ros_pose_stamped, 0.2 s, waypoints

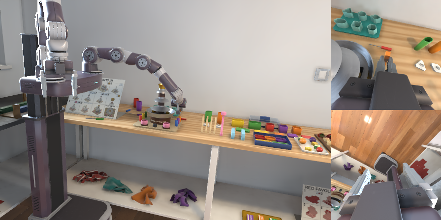R 277 -408 1136, 0 0 -100, -71 -70 0, 94. L 579 448 914, -1 79 -61, 100 1 -1, 11. Base. Camera 896 -1207 1337, -24 94 -25, 96 26 6
right_pose: {position: {x: 0.2771, y: -0.4083, z: 1.1360}, orientation: {x: -0.922, y: 0.388, z: 0.001, w: 0.002}}
right_gripper: {position: 0.0940}
left_pose: {position: {x: 0.5794, y: 0.4479, z: 0.9142}, orientation: {x: -0.634, y: -0.635, z: -0.308, w: 0.318}}
left_gripper: {position: 0.0109}
base: {forward: 0.0000, left: 0.0000, turn_left: 0.000}

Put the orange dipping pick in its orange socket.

right_pose: {position: {x: 0.2770, y: -0.4083, z: 1.1360}, orientation: {x: -0.922, y: 0.388, z: 0.001, w: 0.002}}
left_pose: {position: {x: 0.5792, y: 0.4474, z: 0.9072}, orientation: {x: -0.634, y: -0.634, z: -0.309, w: 0.317}}
left_gripper: {position: 0.0081}
base: {forward: 0.0000, left: -0.0001, turn_left: 0.000}
